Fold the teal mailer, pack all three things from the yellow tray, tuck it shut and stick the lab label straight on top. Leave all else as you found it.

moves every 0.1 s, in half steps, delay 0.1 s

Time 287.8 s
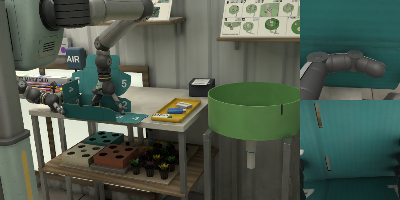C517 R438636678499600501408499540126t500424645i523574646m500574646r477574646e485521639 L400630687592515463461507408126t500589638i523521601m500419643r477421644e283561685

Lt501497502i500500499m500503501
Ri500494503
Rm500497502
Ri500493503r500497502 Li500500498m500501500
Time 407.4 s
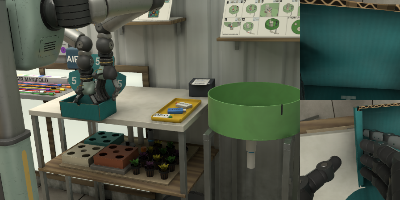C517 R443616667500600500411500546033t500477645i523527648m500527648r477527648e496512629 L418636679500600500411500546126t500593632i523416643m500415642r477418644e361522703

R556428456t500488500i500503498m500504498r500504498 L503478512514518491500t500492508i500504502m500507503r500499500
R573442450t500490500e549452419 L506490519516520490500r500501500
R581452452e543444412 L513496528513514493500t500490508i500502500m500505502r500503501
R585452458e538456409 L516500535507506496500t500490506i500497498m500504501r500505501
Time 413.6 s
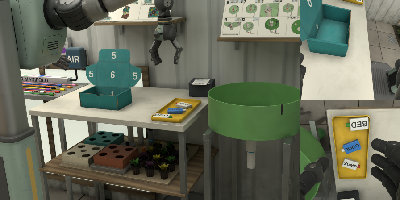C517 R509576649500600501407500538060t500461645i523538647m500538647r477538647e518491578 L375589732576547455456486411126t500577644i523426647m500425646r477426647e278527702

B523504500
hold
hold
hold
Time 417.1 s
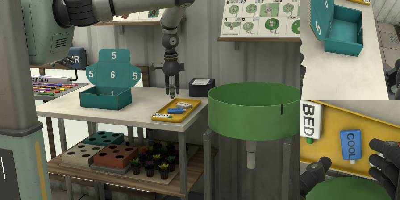C517 R514616667500600500507500600054t500464645i523535647m500535646r477535646e523509602 L378590743576547455456486411126t500577644i523426647m500425646r477426647e281526712

R501522498
R503538497e499530513
R505552497e499540513
R507554496
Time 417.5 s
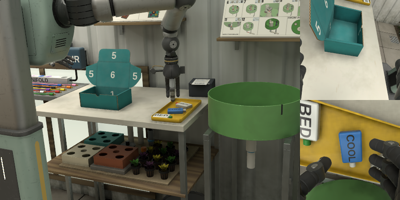C517 R514621667500600500507500600054t500464645i523535647m500535646r477535646e523512603 L378590742576547455456486411126t500577644i523426647m500425646r477426647e281526712

R506546499
R503536497
R501530498
R501520498
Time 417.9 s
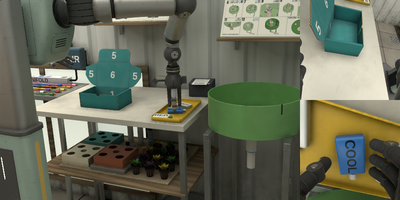C517 R516631667500600500507500600054t500464645i523535647m500535646r477535646e523518605 L378590743576547455456486411126t500577644i523426647m500425646r477426647e281526712

R500512498
hold
hold
R501498498
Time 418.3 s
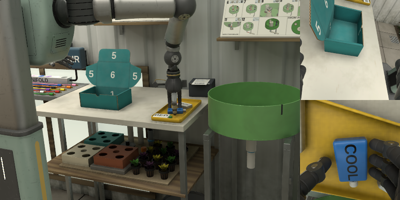C517 R516635666500600500507500600054t500464645i523535647m500535646r477535646e523519606 L378590743576547455456486411126t500577644i523426647m500425646r477426647e281526712

hold
Rt500501500i500498499m500499500r500499500
Rt500505500i500494499m500495500r500495500
hold
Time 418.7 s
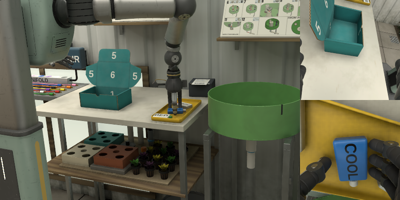C517 R516635666500600500507500600051t500465645i523533646m500534646r477534646e523519606 L378590743576547455456486411126t500577644i523426647m500425646r477426647e281526712

Rt500505500i500495500m500495500r500495500
Rt500505500i500496500m500495500r500495500
Rt500505500i500496500m500496500r500495500
Rt500504499i500499500m500499500r500499500
Rt500508498i500497499m500497499r500497499
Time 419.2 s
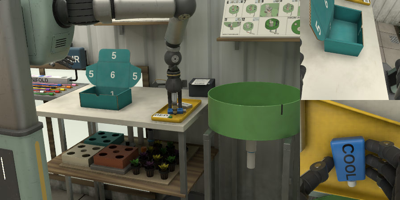C517 R516635666500600500507500600042t500469645i523528646m500529646r477529647e523519606 L378590743576547455456486411126t500577644i523426647m500425646r477426647e281526712

Rt500513497i500495499m500495499r500495499
Rt500512497i500494499
Rt500513497i500493499m500493499r500493499
Ri500492499r500492499
R500496498
R500488498
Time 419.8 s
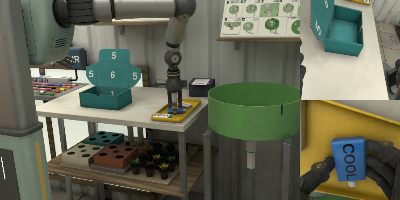C517 R516635666500600500507500600040t500470645i523528646m500529646r477529647e523519606 L378590743576547455456486411126t500577644i523426647m500425646r477426647e281526712

R498476499
R498456499
R494440501500498500500
R476430512500484500500e499464504
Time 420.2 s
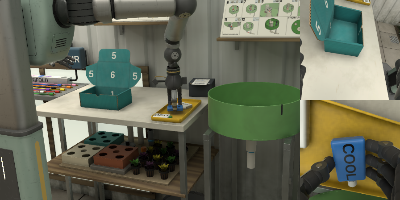C517 R516628666500600500507500600040t500470645i523528647m500528647r477529647e523516603 L378590743576547455456486411126t500577644i523426647m500425646r477426647e281526712

R452428522500468502500
R432436534502452501500
R417450542502440501500
R416462546502434501500
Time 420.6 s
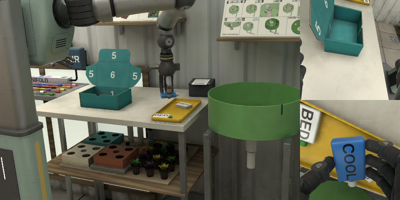C517 R507615671500600502485498599040t500470645i523528647m500528647r477529647e522510606 L378590742576547455456486411126t500577644i523426647m500425646r477426647e281526712

R421466547504430501500e480476562
R428472543505428503500e477474559
R432478543503430503500
R427484548503442503500
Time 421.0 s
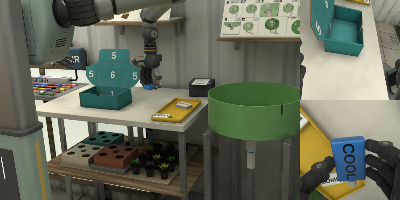C517 R489608682497600504437496578040t500470645i523528647m500528647r477529647e519505618 L378590743576547455456486411126t500577644i523426647m500425646r477426647e281526712

R416488552503458503500
R407496552500472502500e452494585
R404498553500484502500e444496587
R405500551502490501500
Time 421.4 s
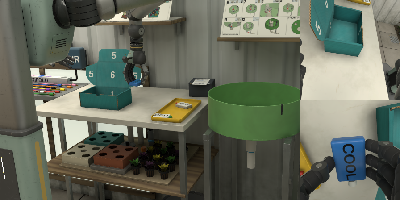C517 R469606695494600503414494551040t500470645i523528647m500528647r477529647e508503638 L378590743576547455456486411126t500577644i523426647m500425646r477426647e281526712

R405502549502492501500
R405502549500494500500
R407502548500496500500
R406506546e425510565
